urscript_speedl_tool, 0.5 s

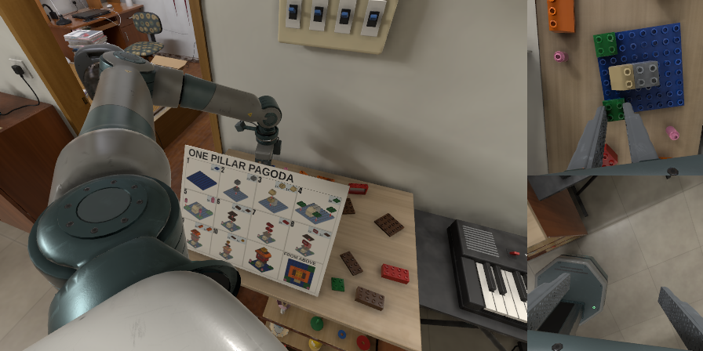R 478 371 -85, 0 100 0, 61 0 -79, 128. L 7 628 616, 0 100 0, 18 0 98, 24. Base. Head 52 45. Camera 1475, 0 71 71, 100 0 0

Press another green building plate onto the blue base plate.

speedl(in_tool([0.000, 0.000, 0.000, 0.00, 0.00, 0.00]), a=5) # right
rq_move(0) # right
speedl(in_tool([-0.002, -0.002, 0.025, -0.01, -0.01, 0.01]), a=5) # left
rq_move(255) # left
set_base([0.000, 0.000, 0.000])
set_head([0.00, 0.00])
